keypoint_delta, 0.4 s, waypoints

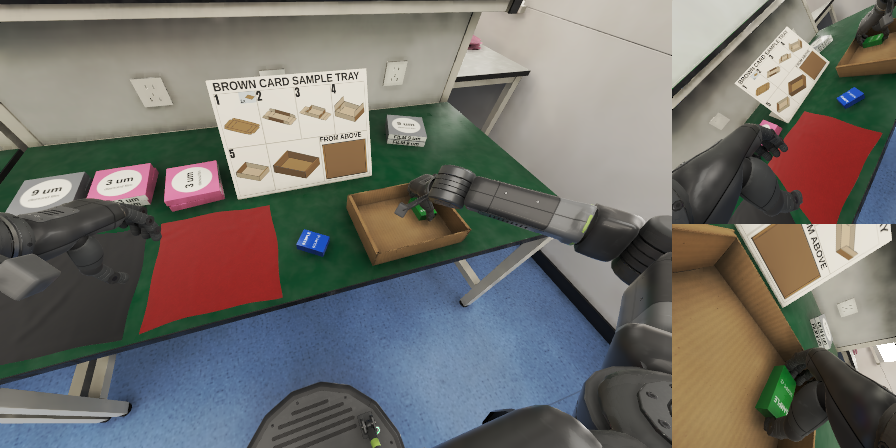R 269 514 482, 37 92 12, -31 0 95, 65, tips 16 7 124, 21 87 126, 4 87 125, -12 83 122, -28 84 109. L -293 344 204, 2 100 9, -19 10 -98, 59, tips 15 -10 124, 21 -84 125, 4 -84 125, -13 -84 121, -28 -87 109. Base. Head -17 43. Camera 536, 4 78 62, 100 -5 0

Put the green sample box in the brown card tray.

R500500500502500495499501504t500499500i500502500m500501500r500501500l500501500 L500500500499500496501499505t500500500i500500500m500500500r500500500l500501500 E500500
